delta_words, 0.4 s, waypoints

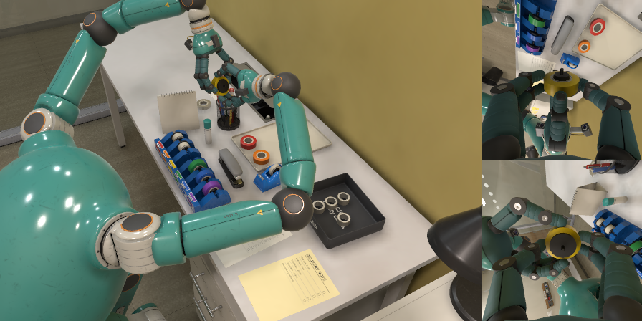R -53 687 1054, -68 38 63, 27 92 -28, 46, tips 0 -31 145, 12 32 146, -12 32 147. L -60 685 1062, 27 92 -29, 66 3 75, 48, tips 0 32 145, 12 -33 147, -12 -33 147. Base. Camera 985, 0 68 74, 100 0 0

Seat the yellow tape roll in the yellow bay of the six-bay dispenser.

R away 1 tipaway 0 close 15t500522493i500483496m500483496 L away 2 tipaway 0 close 15t500486497i500512498m500512498 B500499502
